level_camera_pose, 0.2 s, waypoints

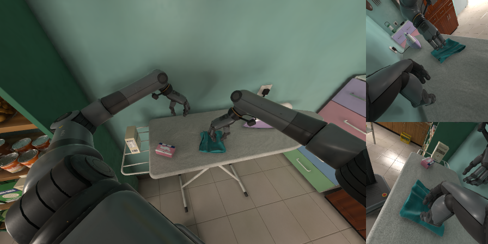R 179 484 389, 9 99 -13, -99 11 12, 19, tips 17 29 123, 25 65 124, 6 65 124, -14 61 121. L -20 433 525, 0 100 0, -100 0 0, 40, tips 17 -19 124, 26 -75 125, 6 -75 125, -15 -75 121. Camera 1404, 0 69 73, 100 0 0
R545621347509599487401511512019t500500500i500500500m500500500r500500500 L495608381500600500400500500040t500500500i500500500m500500500r500500500

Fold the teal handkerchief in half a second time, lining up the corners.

R550616347509599486401511512024t500497501i500502501m500502501r499506500 L495608381500600500400500501040
